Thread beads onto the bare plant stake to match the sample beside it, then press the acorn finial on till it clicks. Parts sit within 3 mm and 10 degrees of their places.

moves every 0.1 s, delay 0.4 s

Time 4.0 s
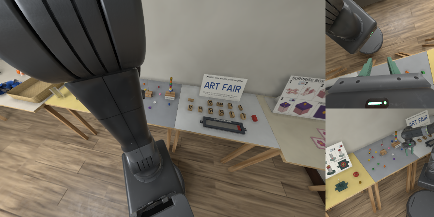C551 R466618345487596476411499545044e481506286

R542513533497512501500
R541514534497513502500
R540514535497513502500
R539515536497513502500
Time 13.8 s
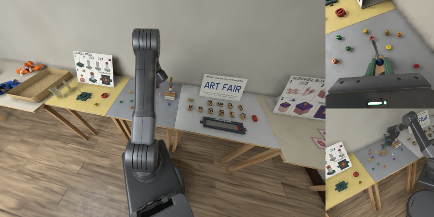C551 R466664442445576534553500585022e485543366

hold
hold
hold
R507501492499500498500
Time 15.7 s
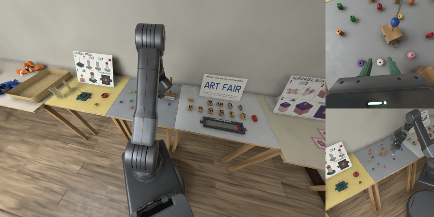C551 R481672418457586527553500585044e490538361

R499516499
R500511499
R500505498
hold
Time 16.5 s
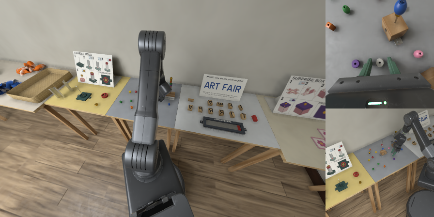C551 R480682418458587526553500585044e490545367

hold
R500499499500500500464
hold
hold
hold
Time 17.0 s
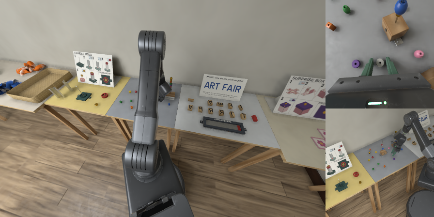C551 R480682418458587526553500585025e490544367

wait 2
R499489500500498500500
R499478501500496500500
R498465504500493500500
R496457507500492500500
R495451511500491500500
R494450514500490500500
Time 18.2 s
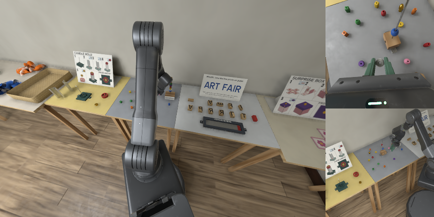C551 R478658423454587519538500592025e487533357

R481462524501491501500
R479469524500492500500
R481480519500494500500
R486490513
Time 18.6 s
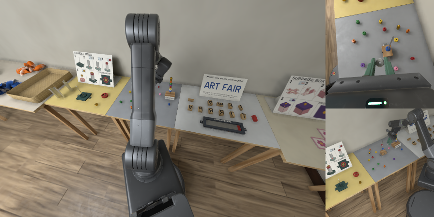C551 R474640431452587513527500596025e484529352

R492496506500499501500
R497498501500499500500
hold
hold
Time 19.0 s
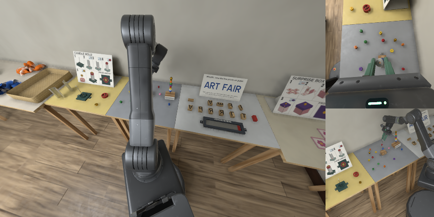C551 R467629440451587508517500599025e481532355

R500501499
R500504499
R500506499
R500507499
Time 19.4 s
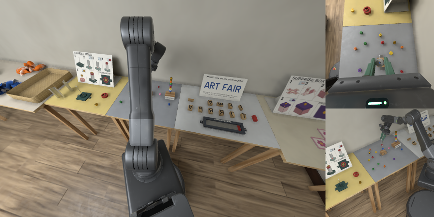C551 R465629441451587508516500599025e481532356

R500508499
R500508499
R500511498
R500515498
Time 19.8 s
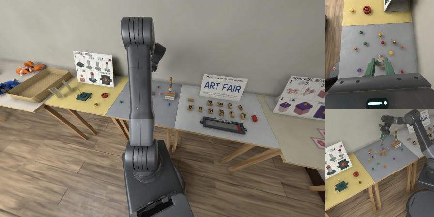C551 R466631441451587508516500599025e481533357

R500523499
R500530499
R500537499
R500538499
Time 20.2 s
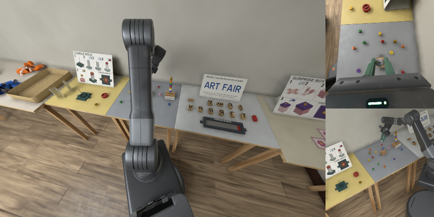C551 R466635441451587508516500599025e481535359

R500532499
R500523499
R500514498
R500507499501500500520
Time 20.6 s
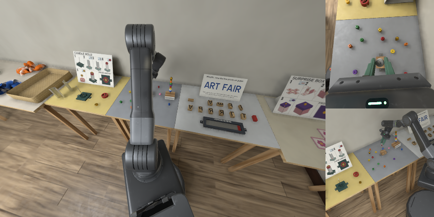C551 R466649441451587507516500599024e481541365

R500502499
hold
hold
R499499499
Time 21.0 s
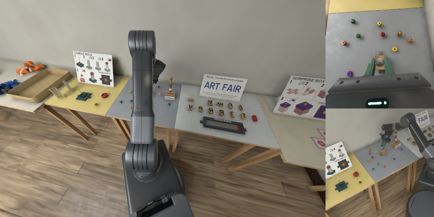C551 R466659441451587508516500599024e481545368

hold
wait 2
R497490499500499500500
R494479499500498500500
R489467499500496500500
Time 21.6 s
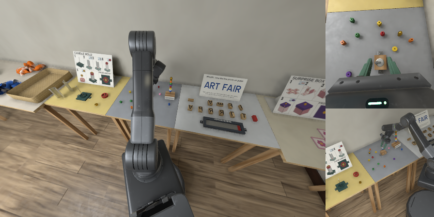C551 R466659441451587508516500599044e481545368

R485459499500494500500
R481455499500493500500
R478455500500491500500
R473461500500489500500
R468472501500488500500
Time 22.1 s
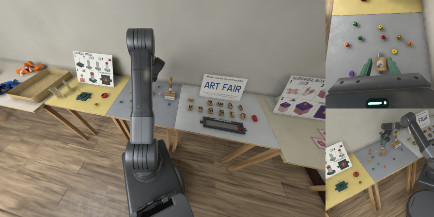C551 R462649441450587506512500599044e479540363

R465491502500487500500
R464509503500487500500
R465525505500487501500
R467534506500488501500
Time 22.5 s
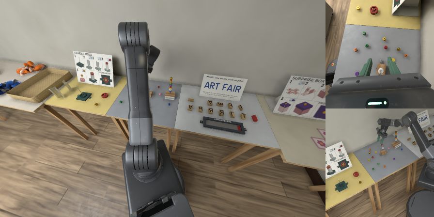C551 R452632442450587499498500600044e473536360

R471541507500490500500
R473542507500491500500
R476543507500491500500
R477543507500491500500
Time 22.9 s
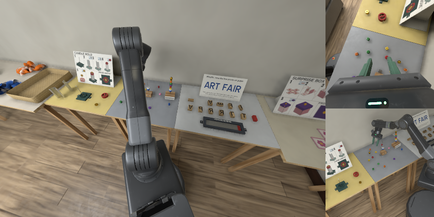C551 R438637444451587489478500598044e466546367

R479541507501492501500
R481537507501493501500
R487527505501495500500
R491518502500497500500
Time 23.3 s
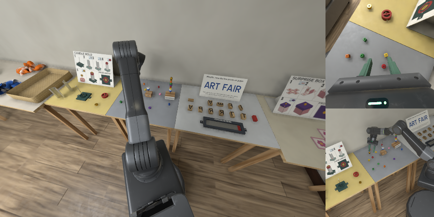C551 R426656447454587482465501594044e458562377

R496508501
hold
hold
hold
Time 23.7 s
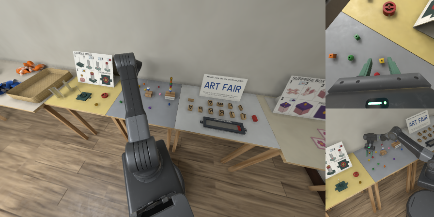C551 R419670450455587478456500590044e454574381

R500499499
R500500499
R500504499500499500500
R500510499500497500500
R500516499500497500500
R500519499500498500500
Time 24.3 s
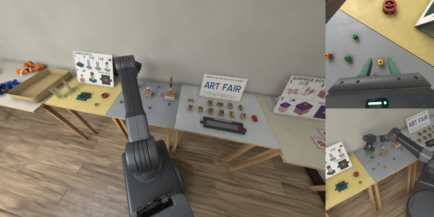C551 R419672450455586478456500590044e453575382

R500516499
R500511499501499500500
hold
R501501499
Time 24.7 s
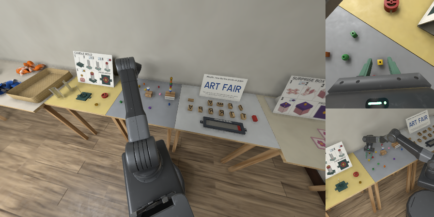C551 R419677450456586476453500588044e453580384

hold
R500499499500500500460
R500499499500500500460
R500499499500500500460
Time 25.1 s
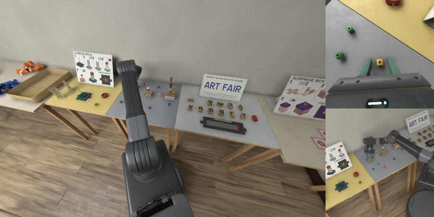C551 R418681450456587476451500587044e453582384

hold
hold
R500499499500500500477
hold
hold
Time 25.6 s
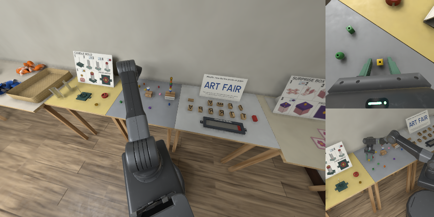C551 R419681450456586476452500587034e453582384

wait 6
R501499499
hold
hold
hold
R501489500500503500500
R502478499500507500500
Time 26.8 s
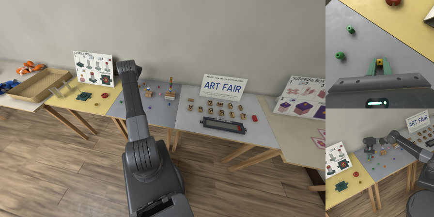C551 R419681450456586476452500587017e453582384

R508464498501510500500
R513457496500512500500
R520453495500514500500
R525454493500515500500
R531456492500515500500
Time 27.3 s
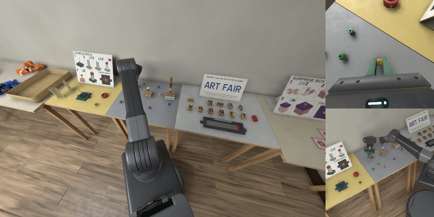C551 R420675450455586479458500591017e455573381

R533458490499514500500
R536461490499514500500
R539464490500514499500
R541467490500514499500
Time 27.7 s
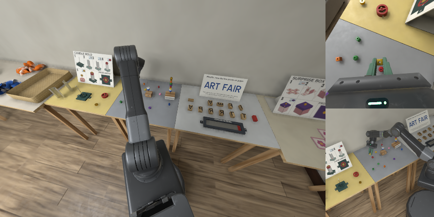C551 R429656448451586489478499597017e462554373

R543469491500514500500
R543474492500513500500
R540479492500511500500
R531486494500509500500
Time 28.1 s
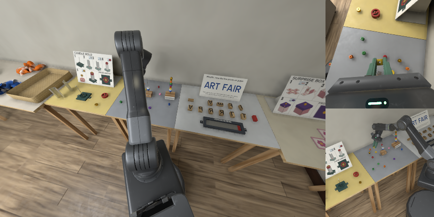C551 R445640444450587500499500600017e472539363

R521491497500506500500
R510496498
hold
hold
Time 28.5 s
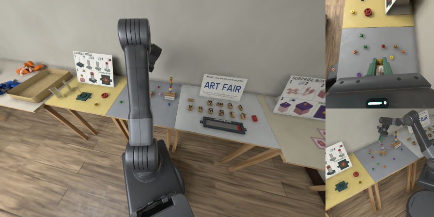C551 R462630442450586509517500599017e480532355

hold
hold
R499501499
R498504499
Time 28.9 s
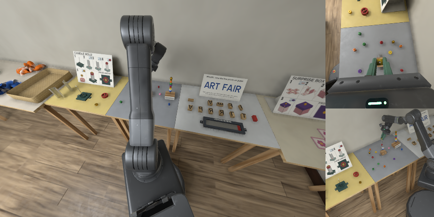C551 R466629441451586510521500598017e481531355

R498506499
R499507499
R500507498
R500508498
R500510499
